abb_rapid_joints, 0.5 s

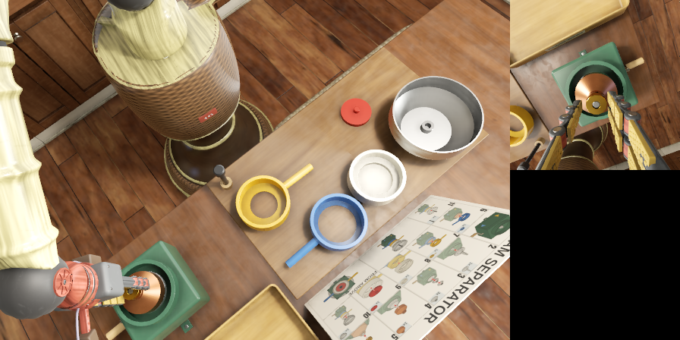R joints 31 25 18 82 -1 55 167, 567 -354 218, -1 1 -100, -30 -96 0, 43. Torso joints 190. Camera 764 -96 939, -34 10 -94, 54 83 -11
MoveAbsJ [31.3,25.0,17.7,82.2,-1.1,55.3,166.5], vmax, fine, tool0;
g_MoveTo 42.5;
Set_torso [190.1];

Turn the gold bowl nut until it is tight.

MoveAbsJ [31.5,25.1,17.9,81.9,-1.3,55.4,130.4], vmax, fine, tool0;
g_MoveTo 42.4;
